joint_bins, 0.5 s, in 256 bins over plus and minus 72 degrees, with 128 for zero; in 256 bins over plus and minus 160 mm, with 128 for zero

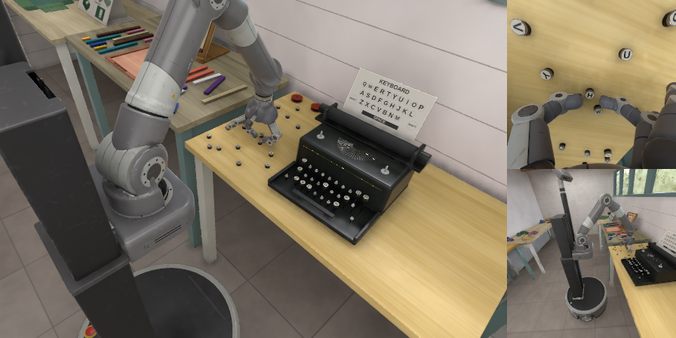R joints -16 35 -4 107 -1 40 -110, 589 135 21, 5 7 -100, -26 96 5, 25, tips 0 -26 158, 30 124 157, 0 23 160, -30 119 162. Torso joints 683. Base. Camera -136 -575 784, 52 53 -67, 74 -67 5

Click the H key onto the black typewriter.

128 129 128 128 129 126 128 18 128 132 128 128 128 128 128 122 128 128 128 128 128 128 128 128
